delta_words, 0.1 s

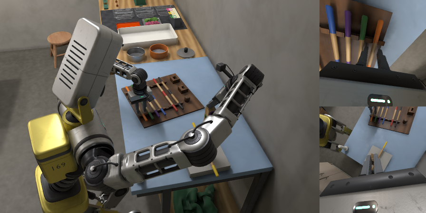R 193 687 765, -43 84 33, 59 -1 80, 8. L -91 970 1034, 0 100 0, -91 0 -42, 26. Base. Camera 1005, 0 68 74, 100 0 0

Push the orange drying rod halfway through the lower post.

R right 1 down 9 tipnear 1 close 8 L right 1 down 6 tipaway 0
